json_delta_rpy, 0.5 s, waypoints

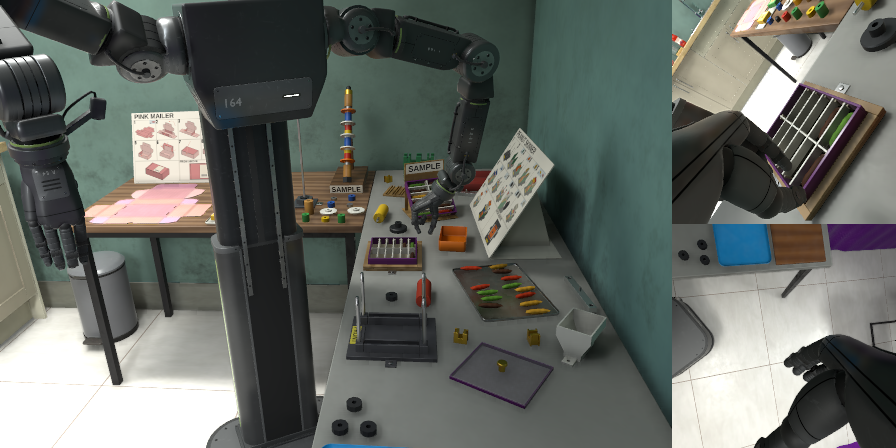R 421 -359 445, -70 -12 -71, 70 12 -71, 81, tips 13 -10 103, 18 89 104, 3 90 105, -11 90 102, -24 88 86. L -53 453 99, 10 -5 -99, 68 73 3, 9, tips 12 -24 105, 13 -55 106, 6 -37 62, -8 -34 55, -18 -33 50. Base. Camera 1219 -265 716, -87 32 -37, 36 93 -6

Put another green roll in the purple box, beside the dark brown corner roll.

{"right": {"position": {"x": -0.8, "y": 0.0, "z": 0.3}, "rotation": {"roll": 0.1, "pitch": 0.0, "yaw": 0.0}}, "left": {"position": {"x": 156.4, "y": 50.9, "z": -0.8}, "rotation": {"roll": 10.5, "pitch": 10.2, "yaw": -31.8}, "grip": 0.12, "thumb": {"thumb_x": -0.3, "thumb_y": 0.1, "thumb_z": 0.0}, "index": {"index_x": -0.1, "index_y": 0.1, "index_z": 0.0}, "middle": {"middle_x": -0.1, "middle_y": -0.1, "middle_z": -0.5}, "ring": {"ring_x": 0.0, "ring_y": -0.1, "ring_z": -0.8}, "little": {"little_x": 0.1, "little_y": 0.0, "little_z": 0.1}}}
